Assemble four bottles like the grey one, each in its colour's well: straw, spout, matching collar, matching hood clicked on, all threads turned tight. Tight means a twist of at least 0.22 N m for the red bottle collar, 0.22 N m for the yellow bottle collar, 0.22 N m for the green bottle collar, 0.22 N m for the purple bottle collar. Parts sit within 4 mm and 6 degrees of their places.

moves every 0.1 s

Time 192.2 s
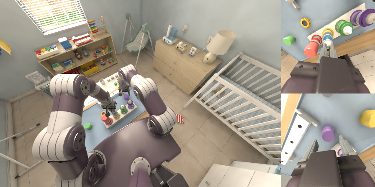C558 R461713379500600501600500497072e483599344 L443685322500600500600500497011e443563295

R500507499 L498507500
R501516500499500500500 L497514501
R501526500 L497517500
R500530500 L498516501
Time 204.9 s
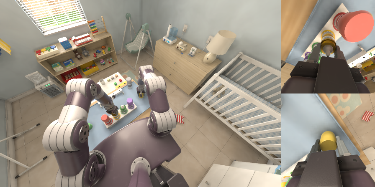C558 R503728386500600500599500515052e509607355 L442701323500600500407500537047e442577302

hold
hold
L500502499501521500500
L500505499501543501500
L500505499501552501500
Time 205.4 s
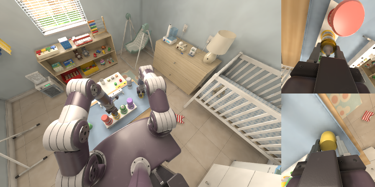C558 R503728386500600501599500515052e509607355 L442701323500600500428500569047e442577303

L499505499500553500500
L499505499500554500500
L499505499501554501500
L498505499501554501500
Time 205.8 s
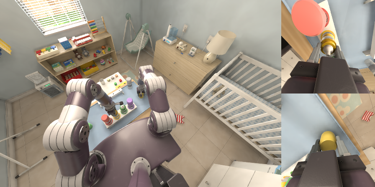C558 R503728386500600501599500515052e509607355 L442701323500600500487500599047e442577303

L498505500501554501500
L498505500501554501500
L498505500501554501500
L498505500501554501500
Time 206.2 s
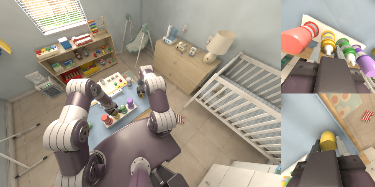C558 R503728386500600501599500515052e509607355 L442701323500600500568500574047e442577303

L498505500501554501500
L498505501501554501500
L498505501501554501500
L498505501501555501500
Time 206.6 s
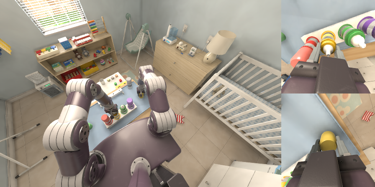C558 R503728386500600501599500515052e509607356 L442701323500600500600500504047e442577303

L498506501501554501500
L498505501501553501500
L498505501501554501500
L498505501501554501500
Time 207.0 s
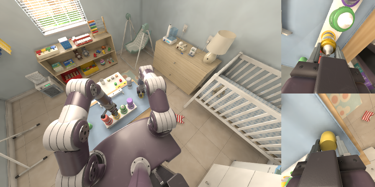C558 R503728386500600501599500515052e509607355 L442701323500600500574500433047e442577303

L499505501501554501500
L499506501501554501500
L499506501501554501500
L499506501501553501500
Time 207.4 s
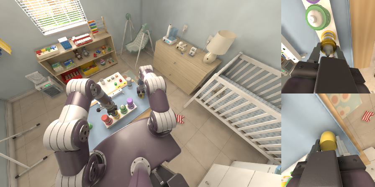C558 R503728386500600501599500515052e509607356 L442701323500600499506499400047e442578303

L499506501502554501500
L499506501502554501500
L499506501502554500500
L500505500501554500500
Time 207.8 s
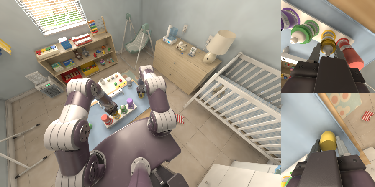C558 R503728386500600501599500515052e509607355 L442702323500600499435499424047e442578303

L500505500501550500500
L500505500501532500500
L499505499501513500500
hold
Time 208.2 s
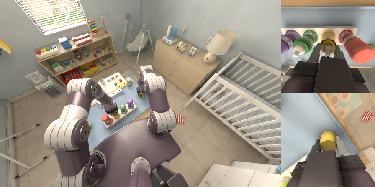C558 R503728386500600501599500515052e509607355 L442702323500600500411500454047e442578303

hold
L499503499
L499501499501500500514
hold
L500500500
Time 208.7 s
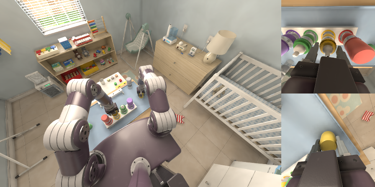C558 R503728386500600500599500515052e509607355 L442702323500600500411500454061e442578303

hold
L499499499500496499500
L499499498500477499500
L499498499500456499500
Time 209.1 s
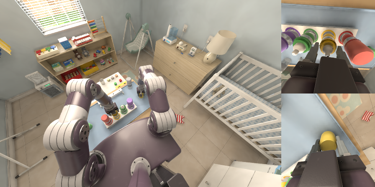C558 R503728386500600500599500515052e509607355 L442702323500600500418500443061e442578302

L500497499500446500500
L500498499500444500500
L500499499500443499500
L499500499500443499500
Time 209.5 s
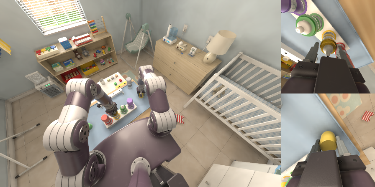C558 R503728386500600501599500515052e509607355 L442701323500600500485500401061e442577302

L499500499500443499500
L499500499500443500500
L500499499500443500500
L500499498500443499500
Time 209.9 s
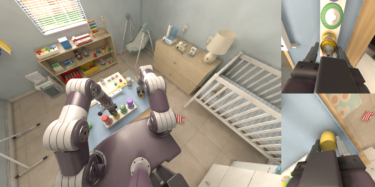C558 R503728386500600500599500515052e509607355 L442701323500600500554500416061e442577302

L500500498500443499500
L499500499500443499500
L499500500500443499500
L499500499500443499500
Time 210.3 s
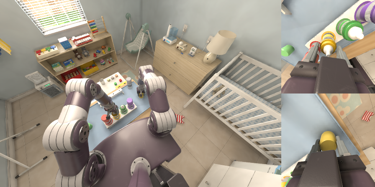C558 R503728386500600500599500515052e509607355 L442701323500600500600500494061e442577302

L500500499500443499500
L500499499500444500500
L500499499500444500500
L499500499500443499500
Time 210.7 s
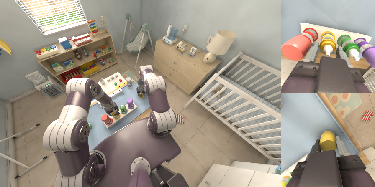C558 R503728386500600500599500515052e509607355 L442701323500600500572500569061e442577302

L499500499501443499500
L499500499501443499500
L500499499500443499500
L500499499500443499500
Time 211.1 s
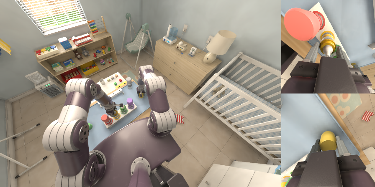C558 R503728386500600501599500515052e509607355 L442701323500600500497500600061e442577302

L500500499500443499500
L499500499500444499500
L499500499500443500500
L500500499500447500460
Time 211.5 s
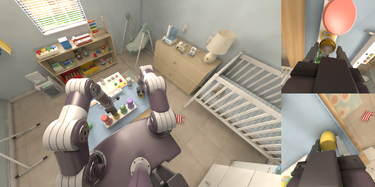C558 R503728386500600500599500515052e509607355 L442701323500600500424500565061e442577302

L500500499500466500460
L499500499500487500460
L499500499500498500490
L499501499500504500490
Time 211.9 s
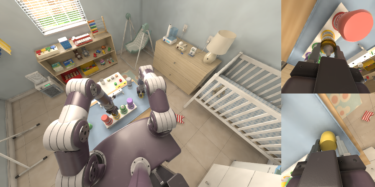C558 R503728386500600500599500515052e509607355 L442701323500600500408500539047e442577302

L499503499500524500490
L500506499500544500500
L500507499500555500500
L499507499500558500500
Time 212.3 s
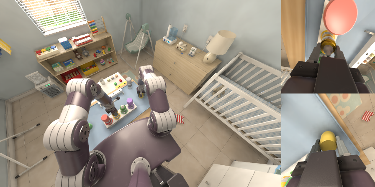C558 R503728386500600501599500515052e509608356 L442701323500600500440500580047e442577303

L499507499500558500500
L499507500500558501500
L498506500500558501500
L498506500500558501500
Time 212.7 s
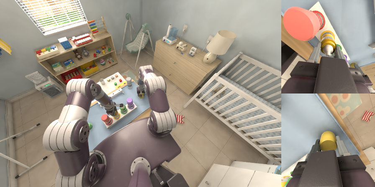C558 R503728386500600501599500515052e509607356 L442701323500600501519499598047e442577303

L498507500500558501500
L499506500500558501500
L499506500500558501500
L498506500500558501500
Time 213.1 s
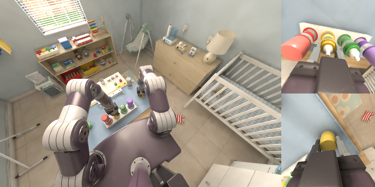C558 R503728386500600501599500515052e509607356 L442701323501600500585499552047e442577303

L498506500500558501500
L498507500500558502500
L498506500501557502500
L498507500501558501500
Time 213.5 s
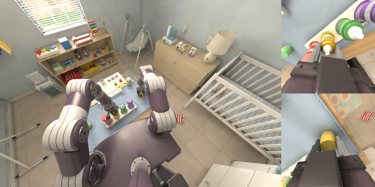C558 R503728386500600501599500515052e509607356 L442701323501600500598499483047e441578303

L498507500500558502500
L498506500501558502500
L498506500501558502500
L498506500501557502500
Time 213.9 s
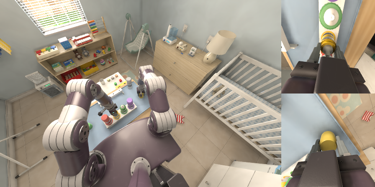C558 R503728386500600501599500515052e509607356 L442701323501600499545499411047e441578303

L498506500501558501500
L498506500502558501500
L498506500502558501500
L499506500502558501500
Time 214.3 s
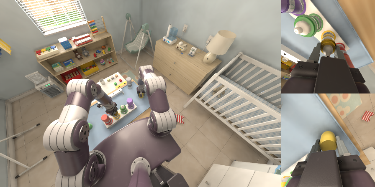C558 R503728386500600501599500515052e509607355 L442702323500600499464499407047e442578303

L499506500501558500500
L499506500501554500500
L499506500501535500500
L499506500501514500500
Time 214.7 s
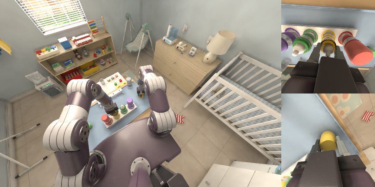C558 R503728386500600501599500515052e509607355 L442702323500600500412500452047e442578303

hold
hold
L499503500
L499501500501501500514
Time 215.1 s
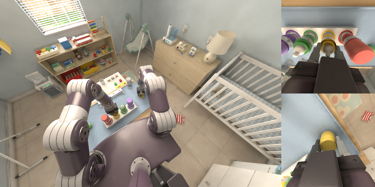C558 R503728386500600501599500515052e509607355 L442702323500600500411500454047e442578303

hold
hold
L499499499
L499499499500497499500
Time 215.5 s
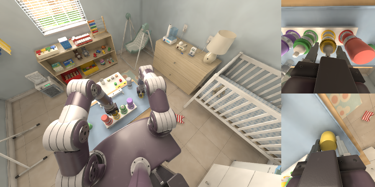C558 R503728386500600500599500515052e509607355 L442702323500600500411500454061e442578302

L499499499500480499500
L500499498500461499500
L500498498500452500500
L500499498500451500500
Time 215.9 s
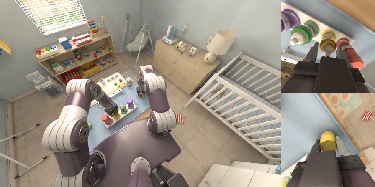C558 R503728386500600500599500515052e509607355 L442701323500600500441500419061e442577302

L500499499500451500500
L499500499500451499500
L499500499500450499500
L499500499500450499500
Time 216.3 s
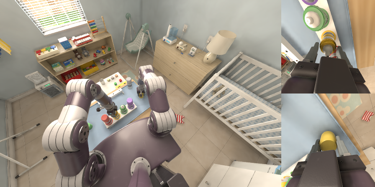C558 R503728386500600500599500515052e509607355 L442701322500600500518500402061e442577302

L500500499500450500500
L500500499500451500500
L500499499500451499500
L499499499500451499500
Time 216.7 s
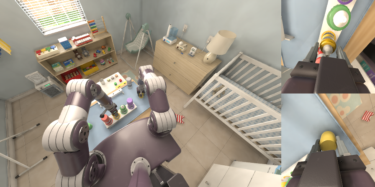C558 R503728386500600500599500515052e509607355 L442701322500600500578500438061e442577302

L499500499500450499500
L499501499500454500460
L500501499500471500460
L500500499500489500460
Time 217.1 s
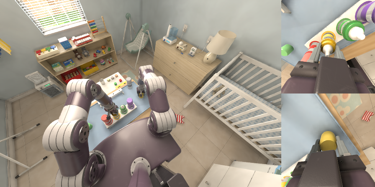C558 R503728386500600500599500515052e509607355 L442702323500600500599500486046e442578302

L499500499500498500490
L499500499500504500490
L500503499500522500490
L500505499500541500500
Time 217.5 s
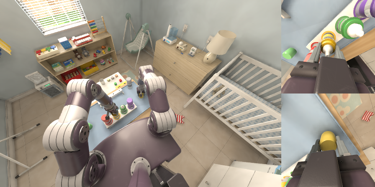C558 R503728386500600501599500515052e509607355 L442702323499600500594501467046e442578302

L500506499500551500500
L499506499500553500500
L499506499500553500500
L499506499500553500500
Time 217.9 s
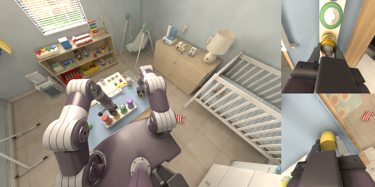C558 R503728386500600501599500515052e509607356 L442702323500600501554500416046e442578303

L499507499500554501500
L499507499500554501500
L499508499500553501500
L499510499500553501500
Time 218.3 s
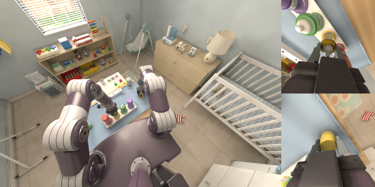C558 R503728386500600501599500515052e509607356 L442702323501600500471500404046e442578303

L499511498500554501500
L499512498500551501500
L499512498500538501500
L499511498500523500500
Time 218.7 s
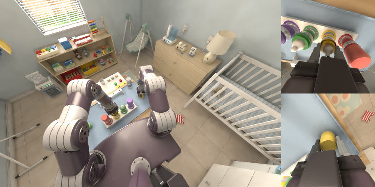C558 R503728386500600501599500515052e508608356 L442702324500600501421501439046e442578303

L499511497499511500500
hold
hold
hold
L499514497
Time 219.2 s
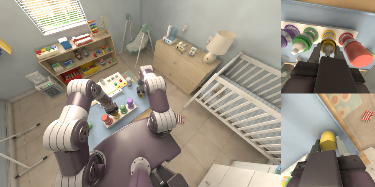C558 R503728386500600501599500515052e508607356 L442702324500600501418501443046e442578303

L499516497499502500500
L499516497499506500500
L499515497499511500500
L499515497499515500500
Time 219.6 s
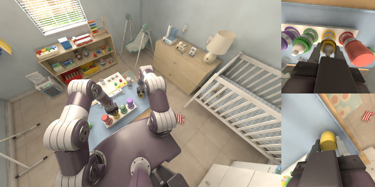C558 R503728386500600501599500515052e508608356 L442702324500600501414500449046e442579304

L499515497499515500500
L498515497499511499500
L498515497499508499500
L499515497500507500500
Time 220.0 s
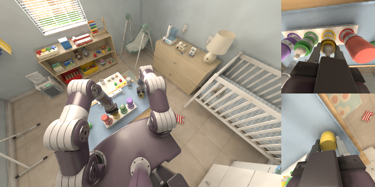C558 R503728386500600501599500515052e508608356 L442702324500600501408500462046e441579304

L499515497500506500500
L499515498499506499500
L499515497499505500500
L499515497499504500500
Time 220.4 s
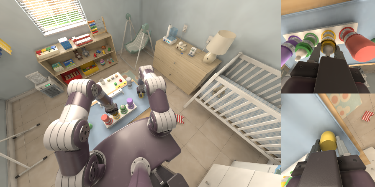C558 R503728386500600501599500515052e508607356 L442702324500600501405500468046e442579304

hold
hold
L499516497
hold
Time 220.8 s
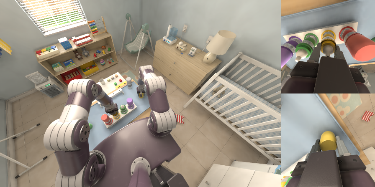C558 R503728386500600501599500515052e508607356 L442702324500600501404500470046e442579304

L499517497
hold
hold
L498517497500508499500
L498517497500514500500
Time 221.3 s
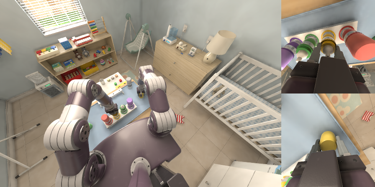C558 R503728386500600501599500515052e508607356 L442702324500600501403500477046e441579304

L498517498500511500500
hold
L498517497500502500500
hold
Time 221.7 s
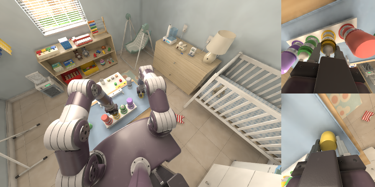C558 R503728386500600501599500515052e508607356 L442702324500600501401500484046e441579304

hold
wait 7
L499515497
L499509497
L498502497499500500515
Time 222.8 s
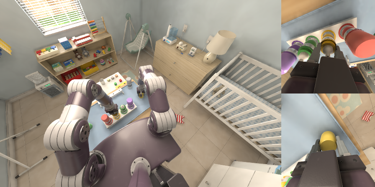C558 R503728386500600501599500515052e508607356 L442702324500600501401500484046e442578303

L498501497
L499501498500500500500
hold
L500499499500497500500
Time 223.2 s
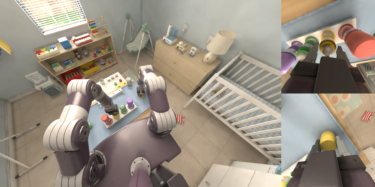C558 R503727386500600500599500515052e509607355 L442702322500600500401500484061e442578302

L499498499500478499500
L499498499500458499500
L499499499500448499500
L500499499500445500500
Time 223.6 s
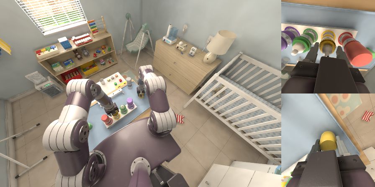C558 R503728386500600500599500515052e509607355 L442702322500600500421500438061e442578302

L500500499500445500500
L500500499500449500500
L499500499500468499500
L499500499500487500500
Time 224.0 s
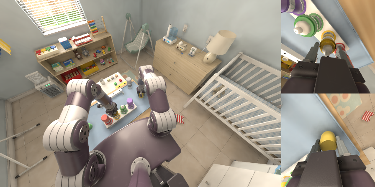C558 R503728386500600500599500515052e509607355 L442702322500600500477500403061e442578302

hold
hold
hold
hold
L499500499501500500460
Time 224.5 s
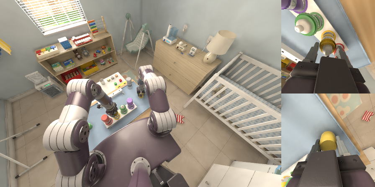C558 R503728386500600500599500515052e509607355 L442702322500600500479500402061e442578302

L499500499501500500460
L499500499500500499460
L499500500500500500490
L499501499500500500490
